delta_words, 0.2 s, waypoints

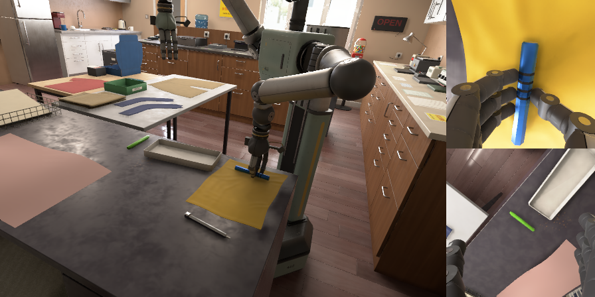R -222 132 1110, 0 100 0, 38 0 -93, 126, tips 0 -75 145, 23 74 147, 0 74 147, -23 74 147. L 162 503 847, 1 100 1, -45 2 -89, 13, tips 0 19 145, 23 -11 147, 0 -12 146, -23 -12 147. Base. Camera 527, 3 44 90, 100 -8 0

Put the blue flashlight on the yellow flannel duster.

R away 1 tipaway 0 L down 2 tipaway 0 open 1t500501500i500499500m500499500r500499500 B500500500
